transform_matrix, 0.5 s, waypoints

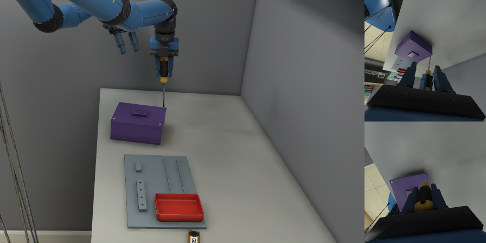R 638 153 213, 13 8 -99, 84 -55 7, 31. L 587 328 247, 11 -59 -80, 99 7 9, 44. Base. Camera -185 -1236 735, 51 76 -40, 85 -51 11
right matrix: 0.534 0.835 0.133 0.638 0.834 -0.546 0.081 0.153 0.140 0.068 -0.988 0.213; gripper: 0.031
left matrix: -0.003 0.993 0.114 0.587 0.807 0.070 -0.586 0.328 -0.590 0.091 -0.802 0.247; gripper: 0.044
base: 0.000 0.000 0.000

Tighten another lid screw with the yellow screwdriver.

right matrix: 0.162 0.979 0.127 0.636 0.981 -0.174 0.087 0.153 0.107 0.110 -0.988 0.223; gripper: 0.000
left matrix: -0.003 0.994 0.114 0.588 0.807 0.070 -0.586 0.329 -0.591 0.090 -0.802 0.247
